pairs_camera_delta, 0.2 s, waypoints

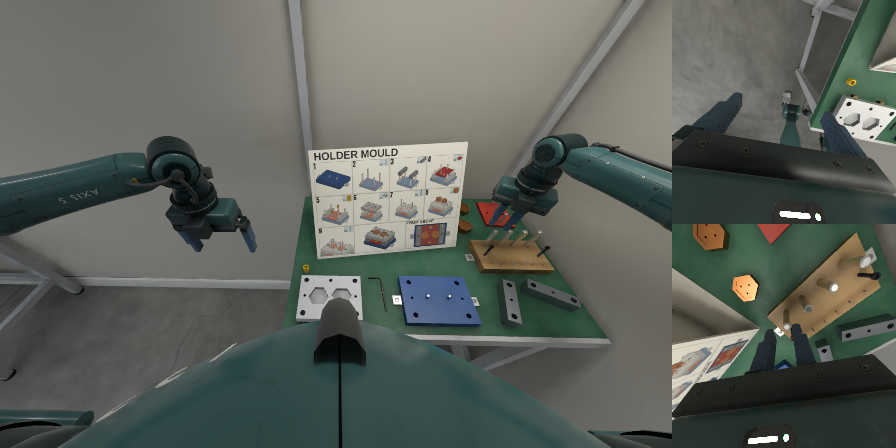R 436 -3 593, 0 67 74, 86 38 -34, 24. L -243 47 491, 0 67 74, 100 1 -1, 110. Base. Camera 557, 0 -67 -74

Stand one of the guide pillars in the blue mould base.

R: position x=+2 y=+12 z=+10 rotation rx=+0.3 ry=+0.1 rz=-0.2 | L: position x=+0 y=+0 z=+0 rotation rx=+0.0 ry=-0.1 rz=+0.0 | base forward=+0 left=+0 turn_left=+0.0
